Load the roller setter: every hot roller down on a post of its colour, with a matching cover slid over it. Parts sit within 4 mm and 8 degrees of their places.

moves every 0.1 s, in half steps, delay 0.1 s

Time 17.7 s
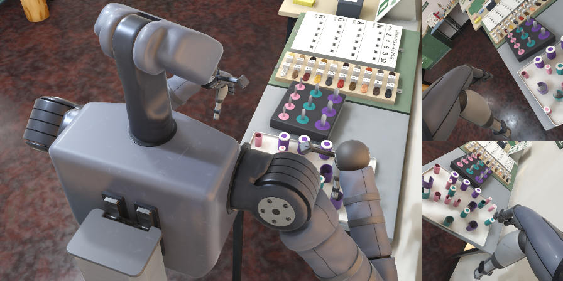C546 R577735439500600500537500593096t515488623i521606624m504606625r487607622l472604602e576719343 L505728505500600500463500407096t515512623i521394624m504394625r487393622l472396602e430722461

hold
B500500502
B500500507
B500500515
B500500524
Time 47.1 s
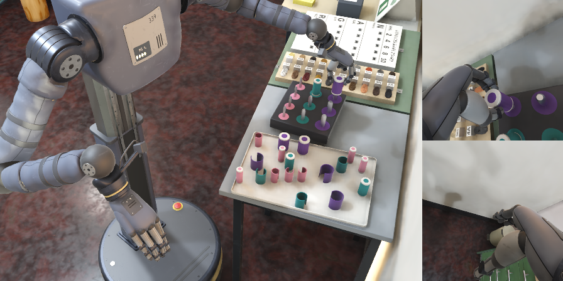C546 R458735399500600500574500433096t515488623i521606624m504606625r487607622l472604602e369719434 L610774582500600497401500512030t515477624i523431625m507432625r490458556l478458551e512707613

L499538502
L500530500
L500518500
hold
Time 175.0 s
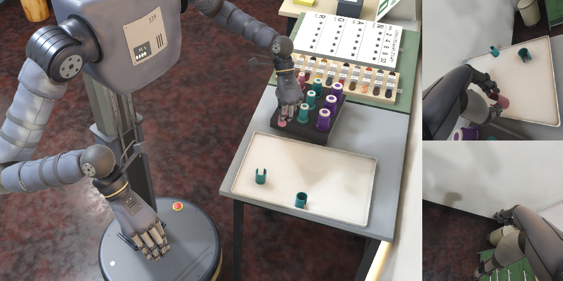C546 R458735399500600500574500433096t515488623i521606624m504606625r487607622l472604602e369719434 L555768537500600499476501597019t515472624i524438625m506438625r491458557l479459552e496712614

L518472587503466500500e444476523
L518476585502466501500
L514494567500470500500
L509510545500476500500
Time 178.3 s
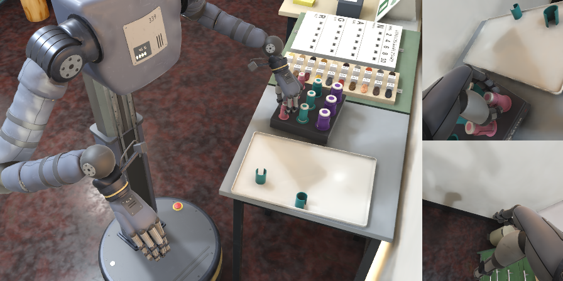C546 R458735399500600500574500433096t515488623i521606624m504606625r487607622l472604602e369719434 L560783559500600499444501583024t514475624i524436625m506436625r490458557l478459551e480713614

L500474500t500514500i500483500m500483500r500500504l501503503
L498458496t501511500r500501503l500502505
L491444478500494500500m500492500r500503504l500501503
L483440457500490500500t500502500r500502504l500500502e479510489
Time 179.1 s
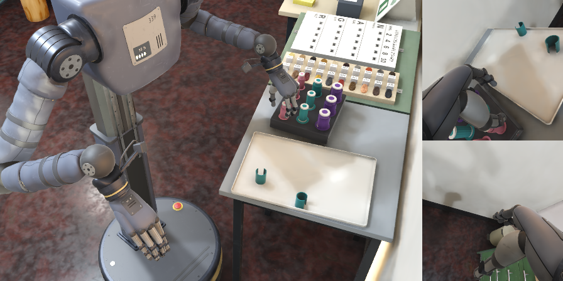C546 R458735399500600500574500433096t515488623i521606624m504606625r487607622l472604602e369719434 L553772543500600499434501575055t515489624i524419625m506419625r490460564l479461557e474718609

L463524401500484500500l500500502e466548416
L460524401500484500500r500499501e482534438
L462522402500482500500e497526452
L462522402501482498500e504524452
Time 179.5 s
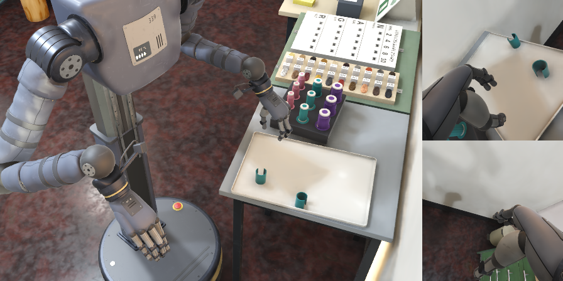C546 R458735399500600500574500433096t515488623i521606624m504606625r487607622l472604602e369719434 L544777521500600499425500566055t515489624i524418625m506419625r490460566l479461559e467728591

L462524402501484498500e508524448
L464522406500484500500e510522447
L470518421500484500500e509518452
L478514443500488500500e508514461
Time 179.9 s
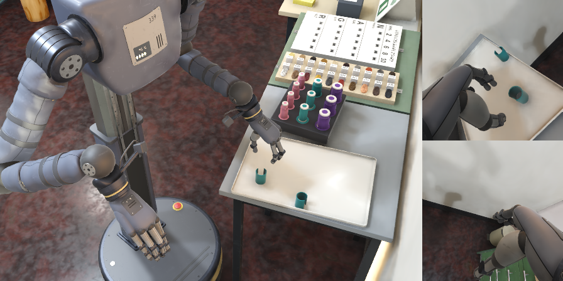C546 R458735399500600500574500433096t515488623i521606624m504606625r487607622l472604602e369719434 L536782500500600500417500556055t515489624i524418625m506419625r490460566l479461559e468733580

L489508471500494500500e504508478
L496502492e502502494
Le502500501
hold
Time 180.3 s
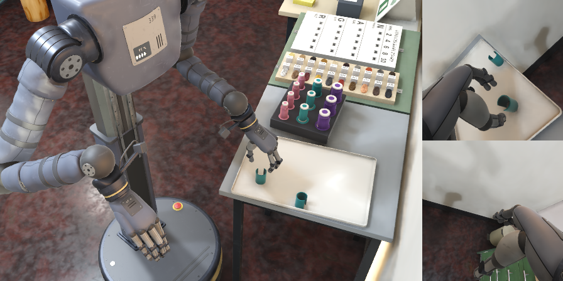C546 R458735399500600500574500433096t515488623i521606624m504606625r487607622l472604602e369719434 L534783495500600500415500553055t515489624i524418625m506419625r490460566l479461559e469735575

hold
hold
L500526500t500494500i500505500m500504500e522500514
L500550500e542498525
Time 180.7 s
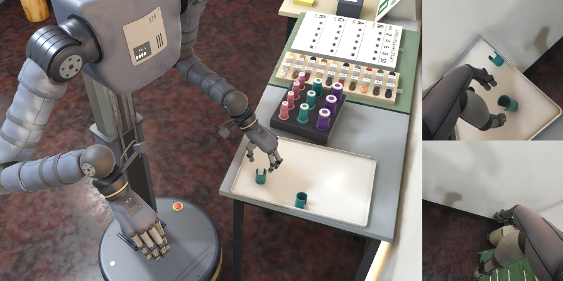C546 R458735399500600500574500433096t515488623i521606624m504606625r487607622l472604602e369719434 L534785495500600500415500553053t515487624i524420625m506420625r490460566l479461559e471735576

L502554501i500505500m500505500e543498523
L502542501t500496500i500505500m500504500e536498515
L500524500t500496500i500505500m500504500e521500509
L498508499i500505500m500504500e508500503
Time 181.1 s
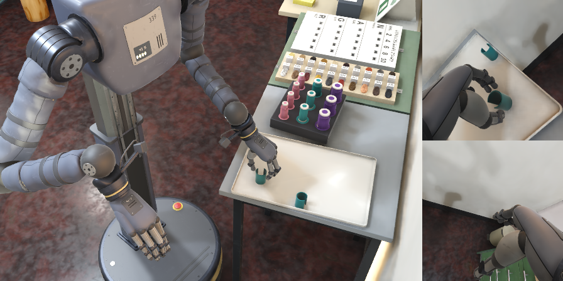C546 R458735399500600500574500433096t515488623i521606624m504606625r487607622l472604602e369719434 L535794495500600500415500553040t515481624i524427625m506426625r490460566l479461559e479735580

Lt500497500i500505500m500504500
Lt500497500i500505500m500504500
Lt500496500i500505500m500504500
Lt500496500i500505500m500504500
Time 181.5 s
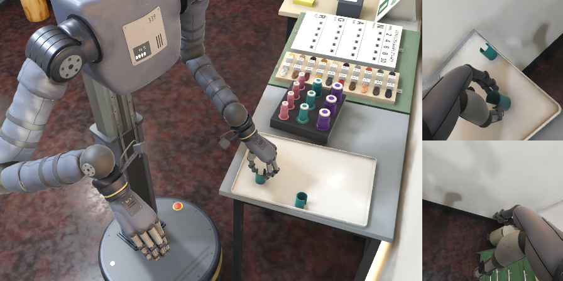C546 R458735399500600500574500433096t515488623i521606624m504606625r487607622l472604602e369719434 L534794494500600500415500553032t515478624i524432625m506430625r490460566l479461559e479735580

Lt500501500i499500500m500504500
L500498500t501495499i499503499m500502499
L500482500t502482496i499508498m500506498r500500497l500499498
L502462501500498500500t503471492i498513496m500510496l501500497
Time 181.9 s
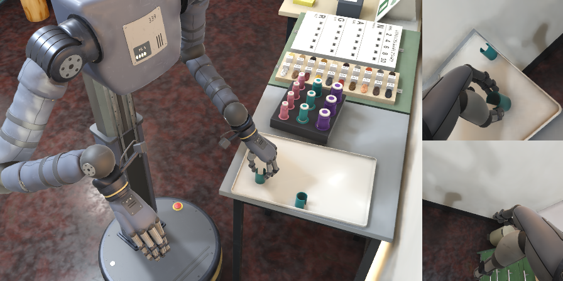C546 R458735399500600500574500433096t515488623i521606624m504606625r487607622l472604602e369719434 L534794495500600500415500553030t515478624i524434625m506432625r490460566l479461559e479735580

L505440509500494500500t502478494i498511497m500509497r500500497l501499497
L511422519500492500500t501479494i498512496m499510496r500500497l501499498
L523418536500488500500r500500497l501499498
L534428554500486500500t502476493i498514496m500512496r500500497l500500498
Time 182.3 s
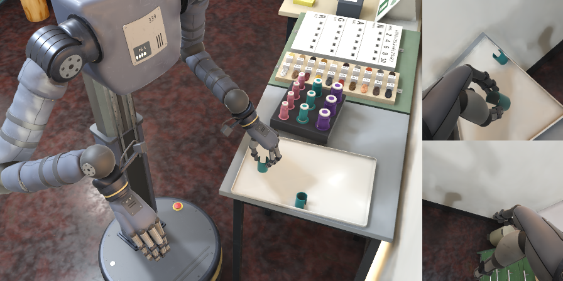C546 R458735399500600500574500433096t515488623i521606624m504606625r487607622l472604602e369719434 L536780497500600500413500549027t515476624i524434625m506432625r490460562l479460556e478734581

L545444570500486500500t503473491i498515496m500513496r500500497l500500498e518484542
L551458578500486500500t503470489i498516495m500514495l500500498e522480550
L555472583500484500500r500499497l500499498e518476549
L555482586502484501500t503470490l500499498
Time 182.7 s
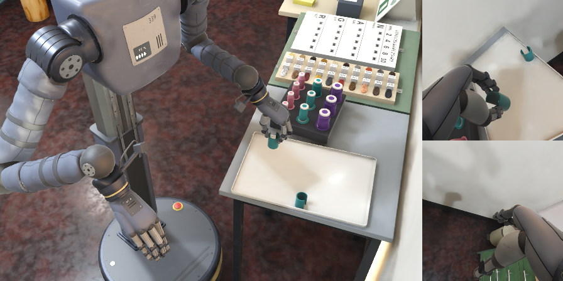C546 R458735399500600500574500433096t515488623i521606624m504606625r487607622l472604602e369719434 L546768512500600500408500539027t515475624i524434625m506432625r490460559l479460553e481731590

L555486586502486501500m500515494
L555488586500486500500
L556490588501484498500r500499499l500499499
L556490588501484498500
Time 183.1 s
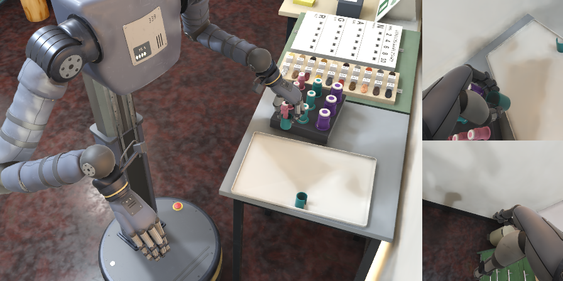C546 R458735399500600500574500433096t515488623i521606624m504606625r487607622l472604602e369719434 L558765531500600500404500528027t515475624i525434625m506433625r490459557l478459551e484725600

L555490586500486500500
L555490586500486500500r499499499
L555490586501484498500e513470533
L555490586501484498500e515472529
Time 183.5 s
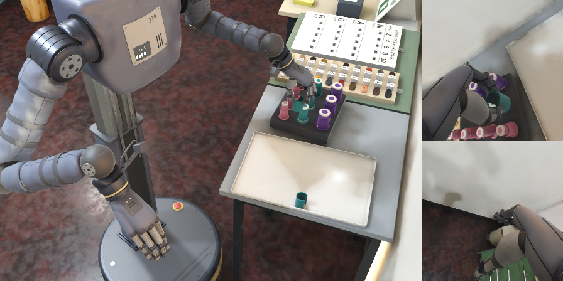C546 R458735399500600500574500433096t515488623i521606624m504606625r487607622l472604602e369719434 L570763550500600500402500518027t515475624i525434625m506433625r490458556l478458551e486719608

L557492587500486500500
L554498584500486500500
L541508567501486498500
L527516546501490498500
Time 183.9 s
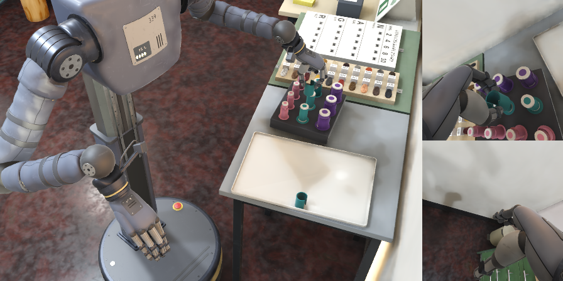C546 R458735399500600500574500433096t515488623i521606624m504606625r487607622l472604602e369719434 L582762568500600500400500507027t515475624i525434625m506433625r490457556l478458551e489714613

L514512521500494500500
L505502506
hold
hold
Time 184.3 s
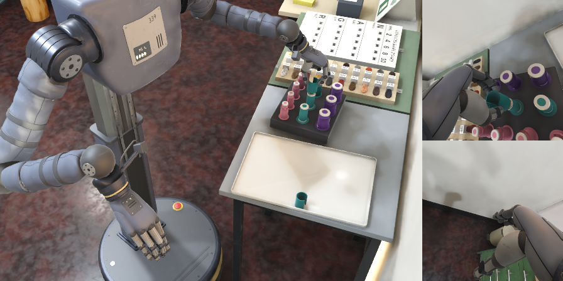C546 R458735399500600500574500433096t515488623i521606624m504606625r487607622l472604602e369719434 L584764572500600500400500503027t515475624i525434625m506433625r490457556l478458551e490714613

L500508497503500500500
L501516496504500498500
L500518497501500498500
L498516499
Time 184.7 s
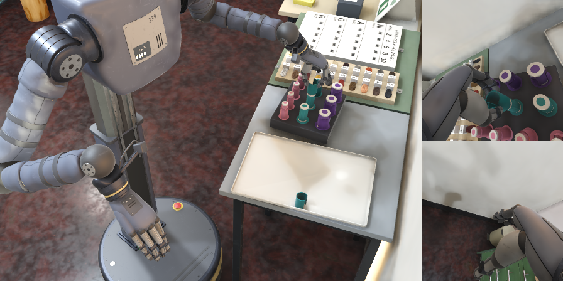C546 R458735399500600500574500433096t515488623i521606624m504606625r487607622l472604602e369719434 L585766572501600501400501503027t515475624i525434625m506433625r490457556l478458551e490715612

L499522502
L499528502
L499538502t505470490
L499550502
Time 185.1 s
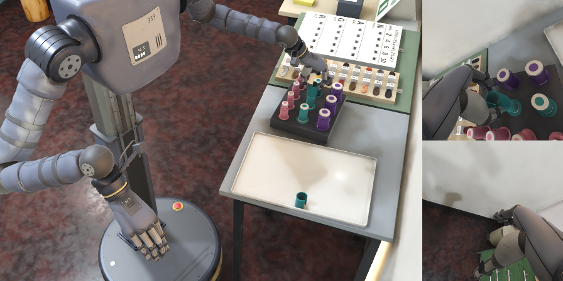C546 R458735399500600500574500433096t515488623i521606624m504606625r487607622l472604602e369719434 L585769572502600501400502503027t514475624i525435625m506433625r490457556l478458551e489716611

L500558503
L499560504
L498558503
L499554502
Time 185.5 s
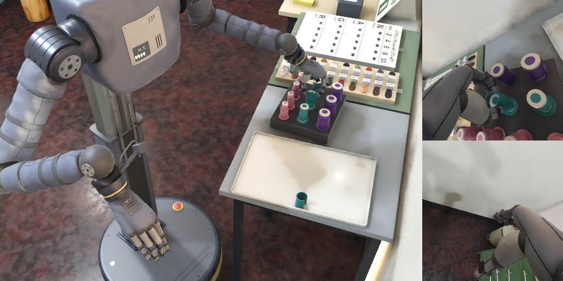C546 R458735399500600500574500433096t515488623i521606624m504606625r487607622l472604602e369719434 L585778572502600501400502503026t516476624i525435625m506433624r490457556l478458551e489719608

L497550500
L497544500
L498534503
hold
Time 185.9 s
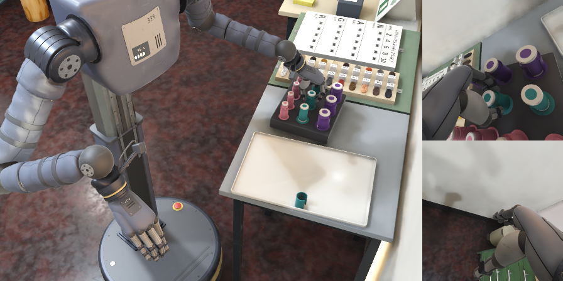C546 R458735399500600500574500433096t515488623i521606624m504606625r487607622l472604602e369719434 L585783572502600501400502503026t515476624i525435625m506433624r490457556l478458551e489720606

hold
Lt503470489m499513495
L497518500t502477493i498512497m500510497
L497510500500502503500t501492498i499504499m500504499
L499502502500504503500t500501500i500499500m501499500
L499500502t500502500i500498500m500498500
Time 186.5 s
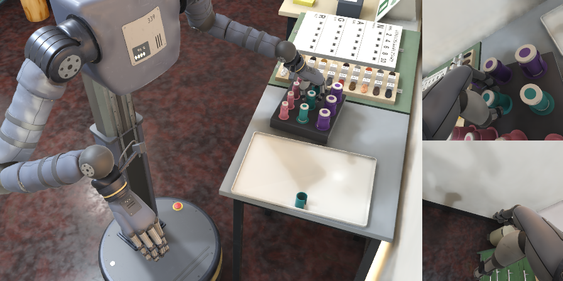C546 R458735399500600500574500433096t515488623i521606624m504606625r487607622l472604602e369719434 L585783572502600501400502504027t515476624i525434625m506433625r490457556l478458551e489720607

L499498502t500503500i500497500m500497500
L497494500t500503500i500496500m500496500
L497490500t500510500i499487500m500488500r500501504l500502503
L500480500i499488500l501503505
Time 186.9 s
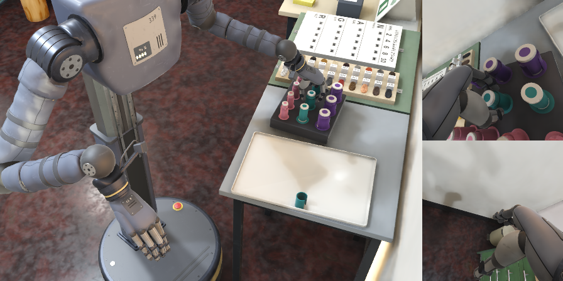C546 R458735399500600500574500433096t515488623i521606624m504606625r487607622l472604602e369719434 L584783572501600501400501505034t515480624i525431625m506429625r490457556l478458551e489719607

L502468501500502500500r500502507l501502506
L502448501500512500500r500501503
L499436494500522500500r500500502l500500504e519450547
L494442472500530500500r500500502l500500502
